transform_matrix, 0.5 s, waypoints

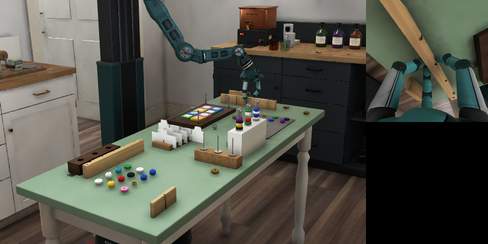R 443 355 39, 1 -8 -100, -82 -57 4, 19, tips 0 -13 153, 25 14 153, -9 5 154. Base. Camera 1609 -1639 644, -60 74 -30, 78 62 -2
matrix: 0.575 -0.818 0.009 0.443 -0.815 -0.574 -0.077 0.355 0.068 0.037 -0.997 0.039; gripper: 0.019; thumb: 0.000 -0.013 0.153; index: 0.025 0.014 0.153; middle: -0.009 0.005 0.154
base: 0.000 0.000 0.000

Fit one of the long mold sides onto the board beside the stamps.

matrix: 0.574 -0.819 0.010 0.444 -0.816 -0.573 -0.077 0.355 0.069 0.037 -0.997 0.039; gripper: 0.000; thumb: 0.000 -0.001 0.148; index: 0.014 0.008 0.148; middle: 0.004 -0.002 0.146
